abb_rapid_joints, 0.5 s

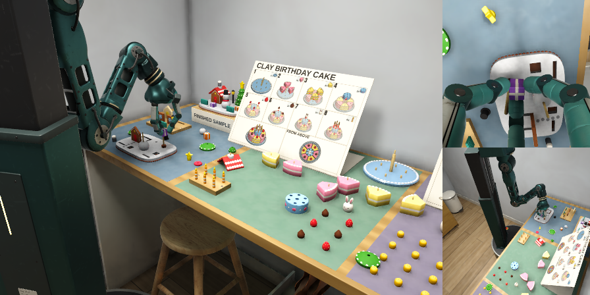R joints 13 1 135 -34 -107 -143, 349 -121 92, 1 0 -100, -37 93 -1, 18, tips 0 -17 153, 16 9 153, -14 8 152. Torso joints 644. Base. Camera -646 -533 498, 89 20 -41, 22 -98 0
MoveAbsJ [12.6,0.8,135.4,-33.8,-107.0,-142.9], vmax, fine, tool0;
g_MoveTo 17.6;
Set_thumb [0.0,-16.9,152.7];
Set_index [16.1,9.3,152.5];
Set_middle [-13.7,7.9,152.2];
Set_torso [643.9];
Set_base [0.0,0.0,0.0];

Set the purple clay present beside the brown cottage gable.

MoveAbsJ [-2.7,7.7,143.3,-45.2,-111.5,-148.0], vmax, fine, tool0;
g_MoveTo 2.8;
Set_thumb [0.0,-12.2,150.4];
Set_index [10.9,6.2,150.3];
Set_middle [-10.4,5.8,150.8];
Set_base [-0.1,0.0,0.0];
